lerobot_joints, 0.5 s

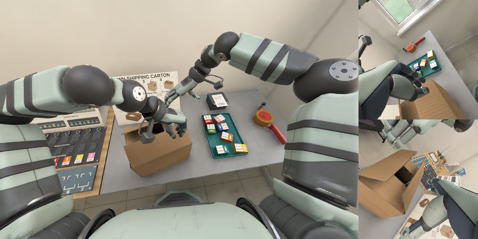R joints 122 26 70 83 50 -53 -114, 485 -45 298, -1 0 -100, -23 97 0, 81, tips 12 -31 89, 18 110 90, 3 110 91, -11 111 87. L joints 112 33 107 127 66 -18 -44, 325 -10 315, -17 -3 -99, -39 92 4, 9, tips 13 -29 105, 18 -50 106, 3 -50 105, -10 -50 102. Torso joints 725. Base. Head -4 54. Camera 128 -2 669, 59 -4 -81, -7 -100 0
{"right_j1.pos": 122.0, "right_j2.pos": 26.0, "right_j3.pos": 69.7, "right_j4.pos": 83.5, "right_j5.pos": 49.7, "right_j6.pos": -52.5, "right_j7.pos": -114.0, "right_grip.pos": 100, "right_thumb_x.pos": 12.3, "right_thumb_y.pos": -31.3, "right_thumb_z.pos": 88.6, "right_index_x.pos": 17.7, "right_index_y.pos": 110.2, "right_index_z.pos": 89.8, "right_middle_x.pos": 3.4, "right_middle_y.pos": 110.5, "right_middle_z.pos": 90.9, "right_ring_x.pos": -10.7, "right_ring_y.pos": 111.1, "right_ring_z.pos": 87.4, "left_j1.pos": 112.0, "left_j2.pos": 32.5, "left_j3.pos": 107.3, "left_j4.pos": 126.9, "left_j5.pos": 65.7, "left_j6.pos": -18.5, "left_j7.pos": -43.9, "left_grip.pos": 11, "left_thumb_x.pos": 12.7, "left_thumb_y.pos": -28.8, "left_thumb_z.pos": 104.7, "left_index_x.pos": 17.9, "left_index_y.pos": -50.2, "left_index_z.pos": 105.5, "left_middle_x.pos": 3.4, "left_middle_y.pos": -50.2, "left_middle_z.pos": 105.2, "left_ring_x.pos": -10.5, "left_ring_y.pos": -50.0, "left_ring_z.pos": 101.8, "t1.pos": 724.9, "forward.pos": 0.0, "left.pos": 0.0, "turn_left.pos": 0.0, "pan.pos": -4.0, "tilt.pos": 53.5}

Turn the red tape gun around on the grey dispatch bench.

{"right_j1.pos": 122.1, "right_j2.pos": 26.0, "right_j3.pos": 70.0, "right_j4.pos": 84.0, "right_j5.pos": 49.7, "right_j6.pos": -52.2, "right_j7.pos": -113.6, "right_grip.pos": 100, "right_thumb_x.pos": 12.2, "right_thumb_y.pos": -31.4, "right_thumb_z.pos": 88.5, "right_index_x.pos": 17.8, "right_index_y.pos": 110.1, "right_index_z.pos": 89.9, "right_middle_x.pos": 3.7, "right_middle_y.pos": 109.8, "right_middle_z.pos": 91.7, "right_ring_x.pos": -10.5, "right_ring_y.pos": 111.2, "right_ring_z.pos": 87.5, "left_j1.pos": 112.1, "left_j2.pos": 32.9, "left_j3.pos": 107.5, "left_j4.pos": 127.4, "left_j5.pos": 65.7, "left_j6.pos": -18.6, "left_j7.pos": -43.5, "left_grip.pos": 11, "left_thumb_x.pos": 12.7, "left_thumb_y.pos": -28.8, "left_thumb_z.pos": 104.7, "left_index_x.pos": 17.9, "left_index_y.pos": -50.1, "left_index_z.pos": 105.6, "left_middle_x.pos": 3.4, "left_middle_y.pos": -50.7, "left_middle_z.pos": 105.0, "left_ring_x.pos": -10.5, "left_ring_y.pos": -50.0, "left_ring_z.pos": 101.8, "t1.pos": 724.9, "forward.pos": 40.5, "left.pos": -137.8, "turn_left.pos": -10.4, "pan.pos": -4.0, "tilt.pos": 53.5}
